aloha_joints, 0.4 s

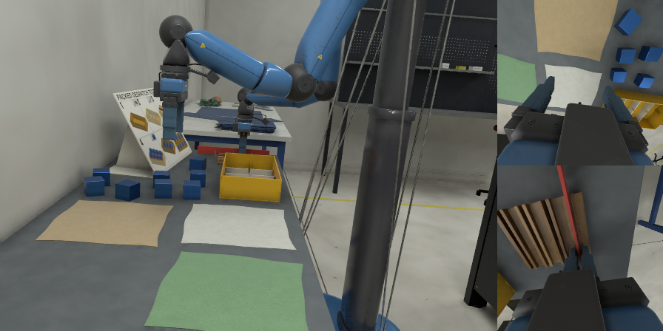R joints 27 -9 94 0 -85 -29, 343 -350 834, 1 0 -100, 2 -100 0, 11. L joints 16 17 96 0 -114 -16, 511 342 1021, 0 0 -100, 0 -100 0, 94. Torso joints 822. Base. Camera 347 1302 1193, -2 -97 -25, -100 0 7
[0.285, 0.302, 1.681, 0.000, -1.983, -0.285, 1.00, 0.476, -0.157, 1.641, 0.002, -1.475, -0.498, 0.12, 0.822, 0.000, 0.000, 0.000]

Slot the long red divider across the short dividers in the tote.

[0.285, 0.302, 1.681, 0.000, -1.983, -0.285, 1.00, 0.476, -0.157, 1.649, 0.002, -1.482, -0.498, 0.00, 0.822, 0.000, 0.000, 0.000]
